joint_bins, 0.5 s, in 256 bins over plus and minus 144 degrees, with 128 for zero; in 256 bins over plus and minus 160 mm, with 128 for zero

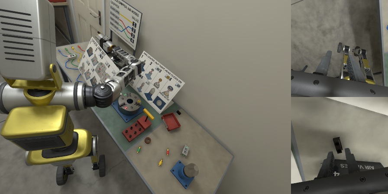R joints 89 44 -105 66 -94 71 63, 574 -353 37, 14 -11 -98, 63 78 0, 27. L joints 124 60 -91 109 117 -111 -127, 359 269 316, 0 0 -100, -1 -100 0, 37. Torso joints 428. Base. Camera -353 -231 820, 59 -30 -75, -21 -95 21

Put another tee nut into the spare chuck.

127 127 128 126 128 127 127 63 128 128 128 128 128 128 128 87 128 128 128 128
